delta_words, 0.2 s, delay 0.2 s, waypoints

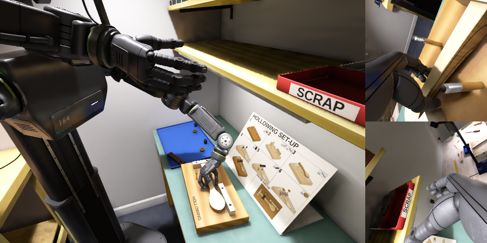R 4 58 309, 92 16 35, 29 30 -91, 81, tips 13 -10 103, 18 89 104, 3 90 105, -11 90 102, -24 88 86. L 65 642 561, 12 90 -41, 98 -5 18, 38, tips 13 -14 105, 21 -64 106, 6 -64 106, -8 -34 49, -19 -35 45. Base. Camera 703, -4 49 87, 100 8 0

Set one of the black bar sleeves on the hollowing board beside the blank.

R away 1 L right 0 open 9t500504500i500495500m500495500r500500505l501502504 B500500500
